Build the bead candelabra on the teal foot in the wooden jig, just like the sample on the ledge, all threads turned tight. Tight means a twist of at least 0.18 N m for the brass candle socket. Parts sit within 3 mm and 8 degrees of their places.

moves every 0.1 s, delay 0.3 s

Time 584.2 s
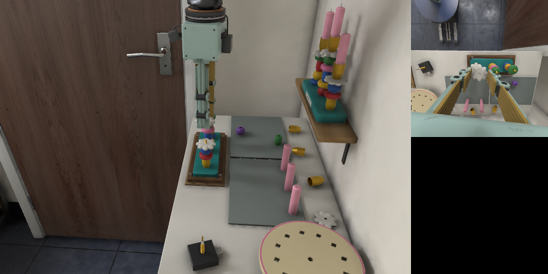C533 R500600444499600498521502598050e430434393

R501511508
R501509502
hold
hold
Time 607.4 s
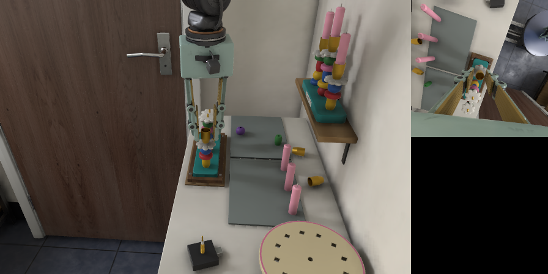C533 R499612432500600500403500477038e435437391

R500500500500460500500
R500500500500460500500
R500500500500460500500
R500500500500460500500
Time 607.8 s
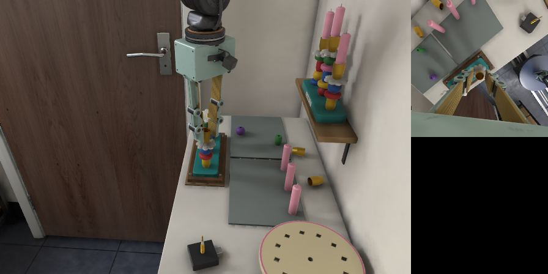C533 R499612432500600500433500425038e435437391

R500500500500461500500
R500500500500462500500
R500500500500466500500
R500500500500474500500
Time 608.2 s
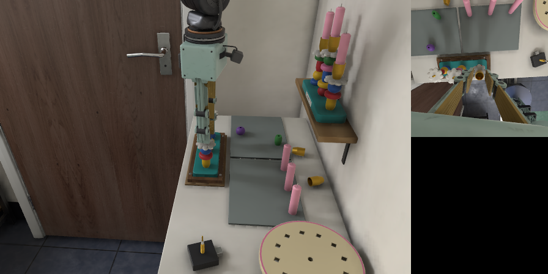C533 R499612432500600500487500401038e435437391

R500500500500483500500
R500500500500491500500
R500500500500496500500
hold
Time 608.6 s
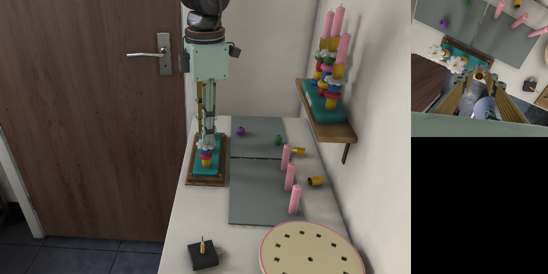C533 R499612432500600500527500404038e435437391

hold
R500500500500500500462
hold
hold
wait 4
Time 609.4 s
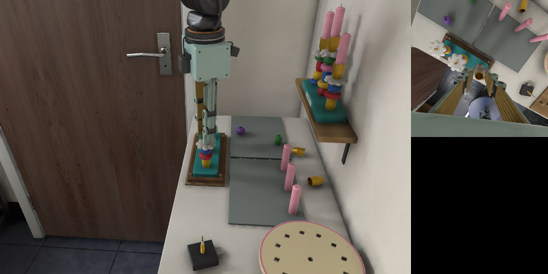C533 R499612432500600500531500405038e435437391

hold
hold
hold
R500500499500517500500
